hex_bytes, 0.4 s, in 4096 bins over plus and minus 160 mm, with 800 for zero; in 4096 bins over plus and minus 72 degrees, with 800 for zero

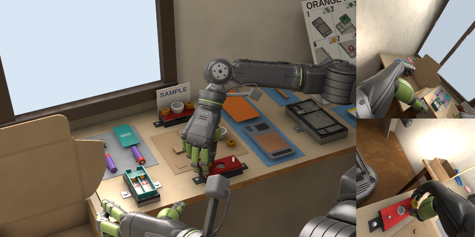R 33 857 1082, 1 100 -1, -46 0 -89, 25, tips 15 27 124, 24 66 126, 6 66 126, -10 40 66, -21 39 60. L -81 611 666, -12 38 91, 99 9 9, 96, tips 15 12 123, 21 -106 124, 4 -106 125, -13 -107 122, -28 -104 102. Base. Camera 900, -2 56 83, 100 4 0

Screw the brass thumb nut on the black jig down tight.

8047FC7FD7FA801576F3D80A8717DF7FA7C37ED8007D77E78007FF7E27FE8007E67FD7FC800800800800000800800800800800800800800800800800800800800800800800800
